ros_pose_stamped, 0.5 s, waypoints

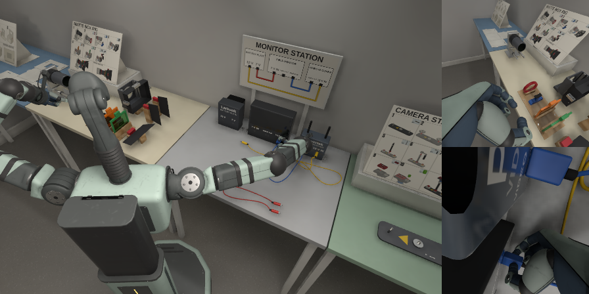R 483 -619 44, 90 43 -10, -13 5 -99, 2, tips 10 29 90, 15 48 93, 5 38 52, -9 37 47. L 471 333 315, 44 -60 -67, -54 -77 33, 11, tips 15 -23 91, 15 -56 92, 5 -37 62, -8 -33 56. Base. Camera -449 -289 955, 70 -3 -71, -3 -100 1
right_pose: {position: {x: 0.4828, y: -0.6186, z: 0.0438}, orientation: {x: -0.606, y: 0.427, z: -0.328, w: 0.585}}
right_gripper: {position: 0.0016}
right_thumb: {thumb_x: 0.0099, thumb_y: 0.0291, thumb_z: 0.0896}
right_index: {index_x: 0.0152, index_y: 0.0485, index_z: 0.0933}
right_middle: {middle_x: 0.0055, middle_y: 0.0381, middle_z: 0.0525}
right_ring: {ring_x: -0.0089, ring_y: 0.0365, ring_z: 0.0472}
left_pose: {position: {x: 0.4709, y: 0.3327, z: 0.3150}, orientation: {x: 0.888, y: -0.212, z: 0.313, w: 0.262}}
left_gripper: {position: 0.0111}
left_thumb: {thumb_x: 0.0149, thumb_y: -0.0225, thumb_z: 0.0907}
left_index: {index_x: 0.0148, index_y: -0.0557, index_z: 0.0915}
left_middle: {middle_x: 0.0050, middle_y: -0.0367, middle_z: 0.0623}
left_ring: {ring_x: -0.0085, ring_y: -0.0335, ring_z: 0.0558}
base: {forward: 0.0000, left: 0.0000, turn_left: 0.000}

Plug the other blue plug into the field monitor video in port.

right_pose: {position: {x: 0.4635, y: -0.6258, z: 0.0520}, orientation: {x: -0.607, y: 0.423, z: -0.331, w: 0.586}}
right_gripper: {position: 0.0059}
right_thumb: {thumb_x: 0.0098, thumb_y: 0.0254, thumb_z: 0.0895}
right_index: {index_x: 0.0146, index_y: 0.0516, index_z: 0.0931}
right_middle: {middle_x: 0.0055, middle_y: 0.0381, middle_z: 0.0524}
right_ring: {ring_x: -0.0089, ring_y: 0.0366, ring_z: 0.0473}
left_pose: {position: {x: 0.4722, y: 0.3314, z: 0.3148}, orientation: {x: 0.888, y: -0.211, z: 0.312, w: 0.262}}
left_gripper: {position: 0.0113}
left_thumb: {thumb_x: 0.0149, thumb_y: -0.0226, thumb_z: 0.0907}
left_index: {index_x: 0.0148, index_y: -0.0556, index_z: 0.0915}
left_middle: {middle_x: 0.0055, middle_y: -0.0362, middle_z: 0.0624}
left_ring: {ring_x: -0.0085, ring_y: -0.0335, ring_z: 0.0557}
base: {forward: 0.0004, left: -0.0003, turn_left: 0.001}
